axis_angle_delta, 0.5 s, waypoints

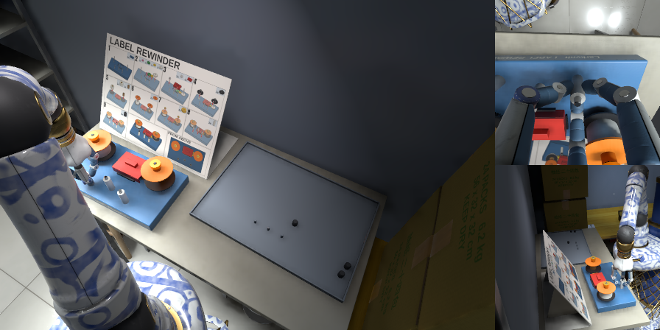R 414 269 68, 1 0 -100, 76 65 1, 11, tips 0 -14 145, 13 7 145, -11 6 146. Camera -12 -192 756, 61 5 -79, 12 -99 4

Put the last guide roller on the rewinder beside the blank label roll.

position: 0.0 0.0 0.0; rotation: -0.13 0.33 -0.93 0.8; gripper: 2.1; thumb: 0.0 -0.4 0.1; index: 0.4 0.2 0.0; middle: -0.6 0.3 0.0
